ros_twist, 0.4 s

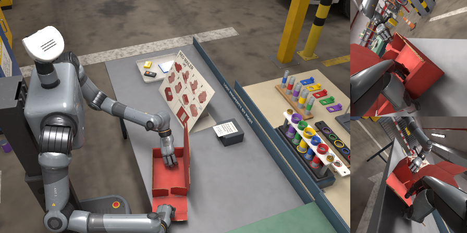R 426 -327 38, 42 23 -88, 18 93 33, 14, tips 17 25 123, 25 68 125, 6 44 75, -13 40 67. L 490 -4 25, 29 2 -96, 15 99 6, 70, tips 17 -2 123, 27 -88 125, 6 -90 125, -16 -84 121. Base. Camera 327 -996 1353, 13 69 -71, 98 -19 0

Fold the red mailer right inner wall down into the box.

right_twist: {linear: {x: -0.001, y: -0.002, z: 0.023}, angular: {x: -0.05, y: 0.00, z: 0.01}}
right_gripper: {position: 0.007}
right_thumb: {thumb_x: 0.000, thumb_y: 0.008, thumb_z: 0.000}
right_index: {index_x: -0.001, index_y: -0.011, index_z: 0.000}
right_middle: {middle_x: 0.000, middle_y: 0.000, middle_z: 0.000}
right_ring: {ring_x: 0.000, ring_y: 0.000, ring_z: 0.000}
left_twist: {linear: {x: 0.000, y: 0.000, z: 0.000}, angular: {x: 0.00, y: 0.00, z: 0.00}}
left_gripper: {position: 0.070}
left_thumb: {thumb_x: 0.000, thumb_y: 0.000, thumb_z: 0.000}
left_index: {index_x: 0.000, index_y: 0.000, index_z: 0.000}
left_middle: {middle_x: 0.000, middle_y: 0.000, middle_z: 0.000}
left_ring: {ring_x: 0.000, ring_y: 0.000, ring_z: 0.000}
cmd_vel: {linear: {x: 0.000, y: 0.000}, angular: {z: 0.000}}
